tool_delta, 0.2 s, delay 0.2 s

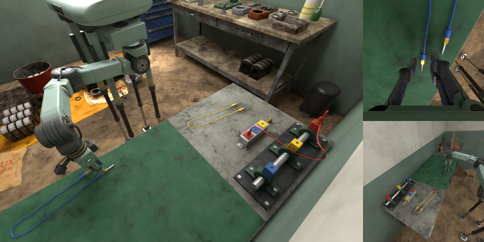R -340 585 289, 4 100 6, -79 0 61, 30. Base. Camera 637, -2 74 67, 100 3 0

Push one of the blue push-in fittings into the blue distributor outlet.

R504498520500500499500 B500500500
